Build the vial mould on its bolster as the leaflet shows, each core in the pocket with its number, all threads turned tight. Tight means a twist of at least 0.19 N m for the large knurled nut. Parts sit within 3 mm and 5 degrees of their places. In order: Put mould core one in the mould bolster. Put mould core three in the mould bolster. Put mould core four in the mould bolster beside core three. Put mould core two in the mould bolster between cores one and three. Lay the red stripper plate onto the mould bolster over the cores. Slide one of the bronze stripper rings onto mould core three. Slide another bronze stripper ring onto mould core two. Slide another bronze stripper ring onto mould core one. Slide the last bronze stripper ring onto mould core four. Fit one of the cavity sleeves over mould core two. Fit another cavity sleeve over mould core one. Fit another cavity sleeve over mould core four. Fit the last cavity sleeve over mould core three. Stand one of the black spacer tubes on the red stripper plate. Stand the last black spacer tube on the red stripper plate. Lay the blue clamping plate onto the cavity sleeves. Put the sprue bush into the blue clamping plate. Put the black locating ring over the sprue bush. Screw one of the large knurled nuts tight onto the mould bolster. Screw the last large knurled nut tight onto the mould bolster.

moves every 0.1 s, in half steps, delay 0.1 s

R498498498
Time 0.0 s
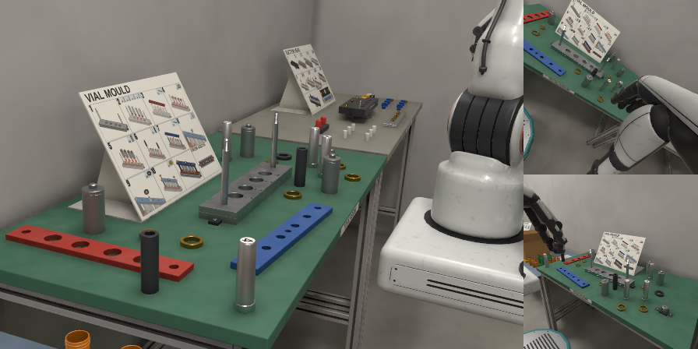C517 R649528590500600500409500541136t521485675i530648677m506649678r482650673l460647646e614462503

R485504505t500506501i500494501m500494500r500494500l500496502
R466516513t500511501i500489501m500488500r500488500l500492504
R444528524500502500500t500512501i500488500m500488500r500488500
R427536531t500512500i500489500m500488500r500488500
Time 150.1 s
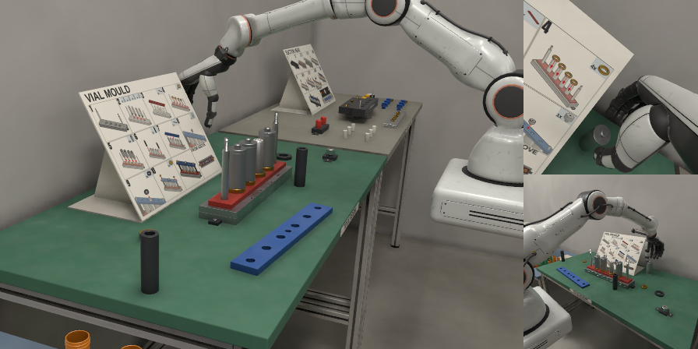C517 R456590660499600500406499535064t521524677i530609678m506610678r483610673l461613655e577502603

R502544498t500512499i500488500m500489500r500488500l500488500
R502536498t500511500i500488500m500489500r500488500l500488500
R502524500t500508500i500495500m500490500r500495500l500495500
R502512500t500498500i500499500m500501500r500495500l500496500
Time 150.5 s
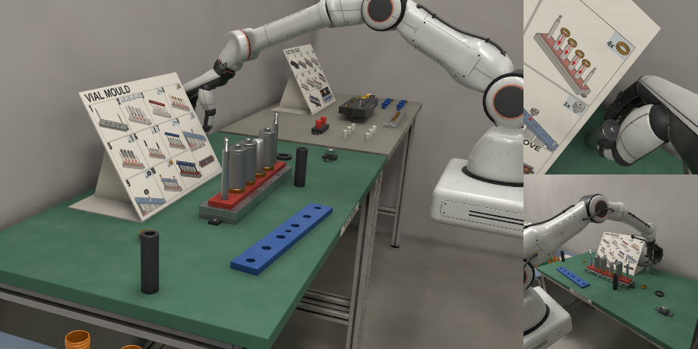C517 R456599660499600501406499535037t521537677i530595678m506596678r483594673l461596655e576505603

R504506499t501513496i499493498m500499499
Rt502527491i499485495m500494497
Rt503537487i499479494m500490497
Ri499479494
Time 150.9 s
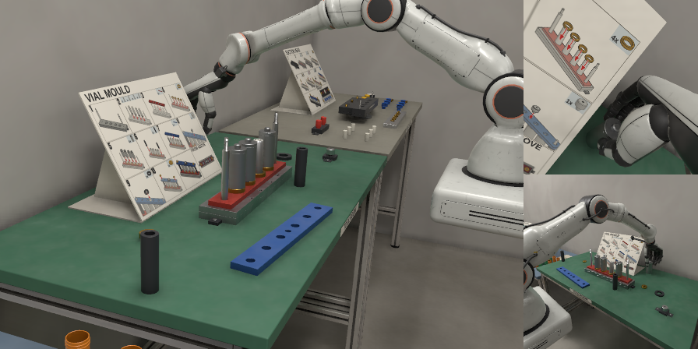C517 R456600660499600501406499535034t522540676i530594678m505596678r483590673l461594655e575505604

Rt503536487i499477493m501488496r500499500l500498500
Rt503535488
R502496500
R507478496500498500500
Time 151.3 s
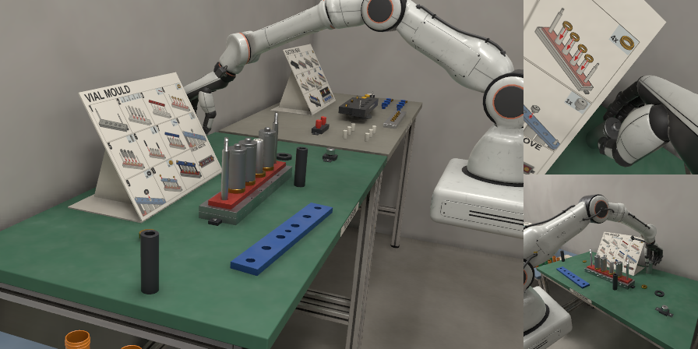C517 R456600660499600501406499535034t521541676i531594678m506597678r483590673l460592655e575505604

R515454493t503534488i498478493
R529424484500496502500t504533489
R546412474500492500500t504532489i498479494m500488496
R558410466500490500500
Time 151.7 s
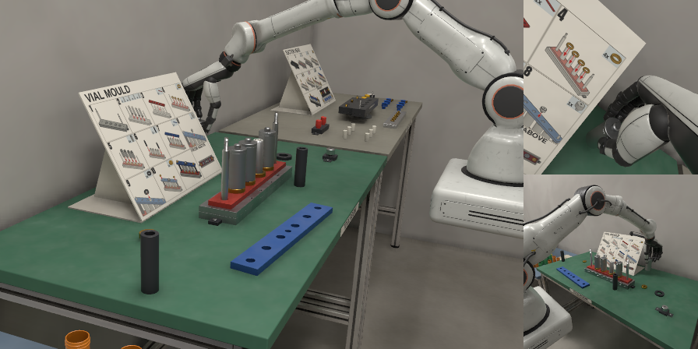C517 R461590658498600502405498532034t521541676i530595678m506597678r483590673l460592655e579498602

R564412461498488498500t503531490
R568422452498486498500t503530490i499479494m501489496
R572434443500484498500i499480494
R574444434500484498500t503529490
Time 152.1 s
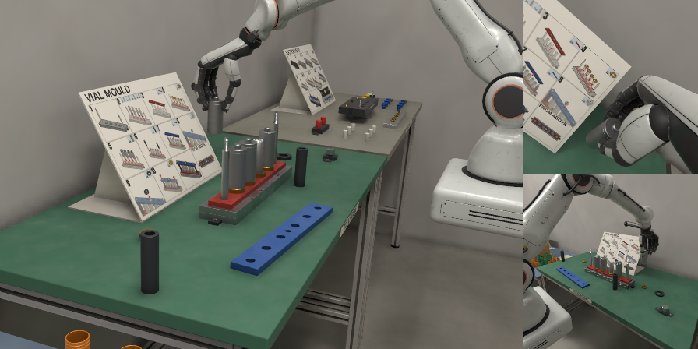C517 R474574648497600502403497523034t521541676i530595678m505597678r483590673l460592655e593481595

R571450427497484496500
R566454421497484496500
R561454416497482496500
R558454413497482496500
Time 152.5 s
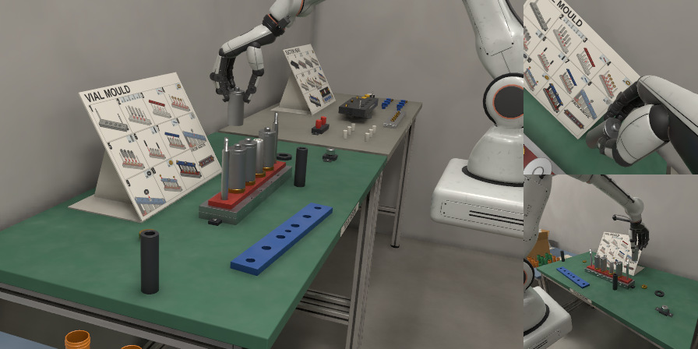C517 R489564632497600502401497512034t521541676i530595678m506597678r483589673l460592655e608469585

R551456410497482496500
R545470407497484496500
R540486402497484496500
R530508414498486498500
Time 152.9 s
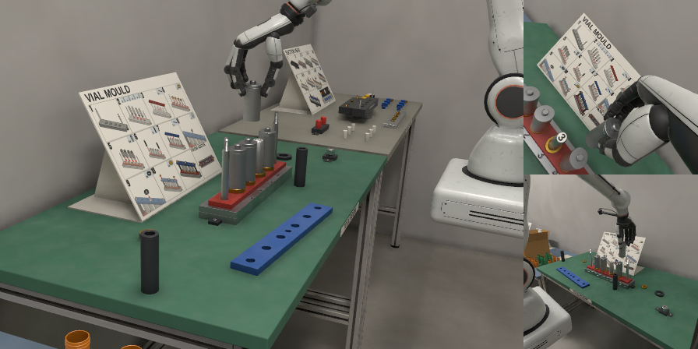C517 R500558612498600502400498500034t521541676i530595678m506597678r483589673l460592655e621462575

R521522433498488498500
R513528453498492498500
R507522474498496498500
R504510489
